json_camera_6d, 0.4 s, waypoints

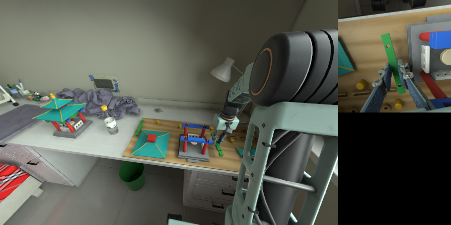R 274 167 644, 0 81 59, -100 0 -1, 17. Base. Camera 589, 0 -80 -59
{"arm": {"position": [0.274, 0.167, 0.644], "rotation": [0.008, 0.592, -0.806, -1.000, 0.001, -0.008], "gripper": 0.017}, "base": [0.000, 0.000, 0.000]}

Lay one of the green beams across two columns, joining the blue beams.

{"arm": {"position": [0.265, 0.055, 0.562], "rotation": [-0.010, 0.586, -0.810, -1.000, -0.009, 0.006], "gripper": 0.000}, "base": [0.000, 0.000, 0.000]}
